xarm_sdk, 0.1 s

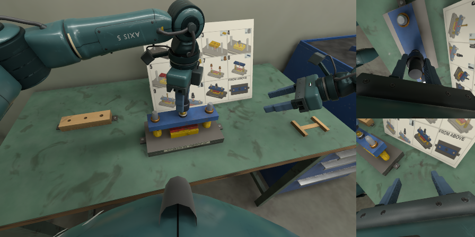R 503 -297 963, 37 66 -65, 87 -50 0, 70. L 458 -13 997, 0 0 -100, 95 -32 0, 37. Base. Head 0 47. Camera 109 0 1306, 68 0 -73, 0 -100 0
right.set_servo_cartesian([503.3, -297.3, 962.6, -179.6, -49.4, 60.0])
right.set_gripper_position(541)
left.set_servo_cartesian([458.4, -13.3, 997.0, -179.9, -0.1, 71.2])
left.set_gripper_position(286)
base.move(0.0, 0.0, 0.0)
head.move(-0.1, 47.0)

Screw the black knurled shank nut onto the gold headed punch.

right.set_servo_cartesian([503.1, -297.4, 962.7, -179.6, -49.4, 60.0])
left.set_servo_cartesian([459.3, -15.1, 991.5, -180.1, 0.0, 72.3])
left.set_gripper_position(0)
head.move(0.0, 47.0)
